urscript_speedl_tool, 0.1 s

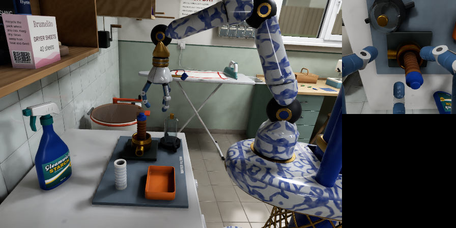R -29 296 803, 0 100 0, -49 0 -87, 65, tips 0 -41 147, 35 20 146, -35 20 147. Base. Camera 500, 2 38 92, 100 -6 0

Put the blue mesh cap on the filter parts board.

speedl(in_tool([-0.110, 0.151, -0.009, 0.00, 0.00, 0.00]), a=5)
rq_move(138)
set_thumb([0.000, 0.000, 0.000])
set_index([0.000, 0.000, 0.000])
set_middle([0.000, 0.000, 0.000])
set_base([0.000, 0.000, 0.00])
